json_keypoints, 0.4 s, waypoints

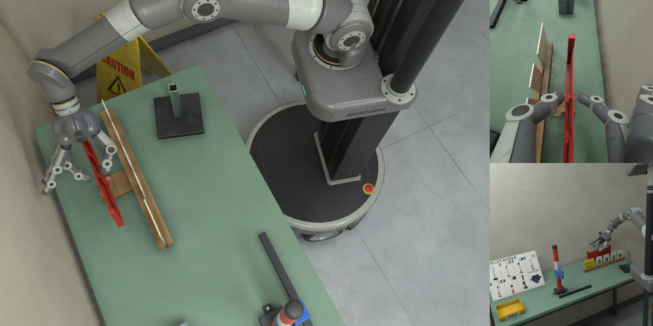R 743 195 140, -11 61 -79, 97 23 5, 23, tips 0 -25 176, 30 122 160, 0 22 178, -30 122 160. Base. Camera 483 737 1310, -10 -39 -92, -98 20 2
{"arm": {"points": [756.3, 121.7, 234.1, 722.1, 189.6, 138.7, 764.3, 199.8, 140.7], "thumb": [0.0, -24.7, 175.9], "index": [30.3, 121.9, 159.6], "middle": [0.0, 22.0, 178.1], "ring": [-30.3, 121.9, 159.6]}, "base": [0.0, 0.0, 0.000]}

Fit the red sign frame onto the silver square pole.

{"arm": {"points": [755.7, 121.6, 214.1, 729.5, 191.4, 119.0, 756.9, 197.9, 120.4], "thumb": [0.0, -16.6, 175.8], "index": [30.3, 124.7, 157.4], "middle": [0.0, 13.9, 178.1], "ring": [-30.3, 124.7, 157.4]}, "base": [-0.4, 0.0, 0.000]}
